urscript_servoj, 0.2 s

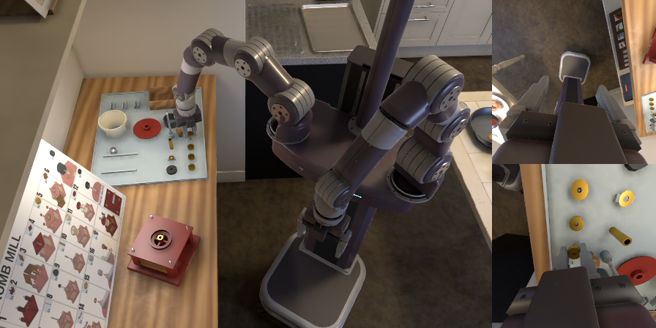R joints 94 56 33 68 0 21 -148, 28 -618 46, 0 -1 -100, 81 -59 1, 24. L joints -25 7 16 117 0 40 24, 345 56 337, 0 0 -100, 0 -100 0, 94. Torso joints 880. Base. Camera 883 174 1292, -53 -33 -78, -53 85 0
servoj([1.6454, 0.9773, 0.5830, 1.1937, 0.0030, 0.3735, -2.5844]) # right
rq_move(189) # right
servoj([-0.4294, 0.1173, 0.2776, 2.0425, 0.0020, 0.7037, 0.4275]) # left
rq_move(0) # left
set_torso([0.880])
set_base([0.000, 0.000, 0.0000])

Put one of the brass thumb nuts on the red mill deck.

servoj([1.5835, 0.8654, 0.6081, 1.2844, 0.0018, 0.3701, -2.6025]) # right
rq_move(202) # right
servoj([-0.4284, 0.1181, 0.2775, 2.0416, 0.0028, 0.7039, 0.4259]) # left
set_base([0.000, 0.000, -0.0003])
